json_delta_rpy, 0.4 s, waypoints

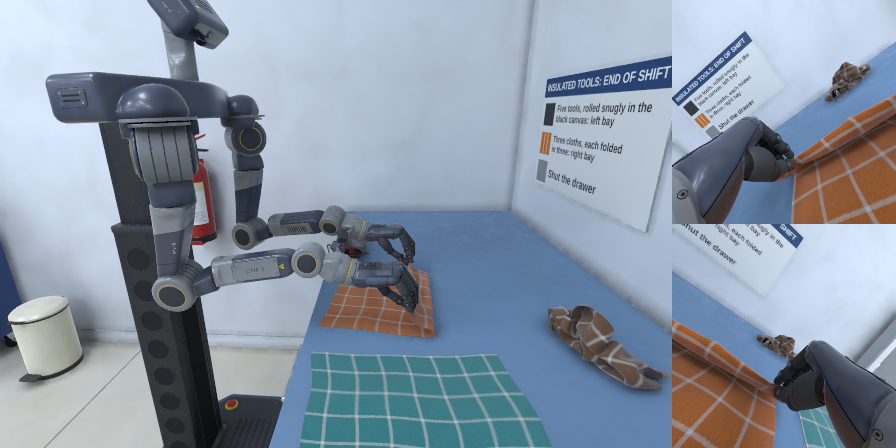R 538 -138 886, 58 2 -81, 81 -5 58, 0, tips 15 37 125, 21 51 126, 4 48 125, -13 47 121, -28 49 109. L 553 98 885, 57 -7 -82, -82 5 -58, 0, tips 16 -41 125, 22 -55 127, 4 -52 125, -13 -47 121, -27 -49 110. Base. Camera 469 -836 1282, -11 95 -30, 99 11 -4

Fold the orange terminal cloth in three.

{"right": {"position": {"x": -27.1, "y": -1.8, "z": -17.5}, "rotation": {"roll": -1.2, "pitch": -10.7, "yaw": -0.3}, "thumb": {"thumb_x": 1.3, "thumb_y": 15.3, "thumb_z": -5.0}, "index": {"index_x": -1.0, "index_y": -9.8, "index_z": -3.4}, "middle": {"middle_x": 0.6, "middle_y": -4.3, "middle_z": -2.2}, "ring": {"ring_x": 0.0, "ring_y": -0.1, "ring_z": -0.1}, "little": {"little_x": 0.0, "little_y": -0.1, "little_z": -0.1}}, "left": {"position": {"x": -26.4, "y": 3.2, "z": -15.4}, "rotation": {"roll": -0.5, "pitch": -11.1, "yaw": 0.4}, "thumb": {"thumb_x": -0.2, "thumb_y": -15.9, "thumb_z": -5.9}, "index": {"index_x": -2.1, "index_y": 10.3, "index_z": -3.8}, "middle": {"middle_x": 0.5, "middle_y": 4.0, "middle_z": -2.0}, "ring": {"ring_x": 0.0, "ring_y": 0.1, "ring_z": 0.0}, "little": {"little_x": -0.1, "little_y": 0.1, "little_z": 0.0}}, "base": {"forward": 0.0, "left": 0.3, "turn_left": 0.0}}
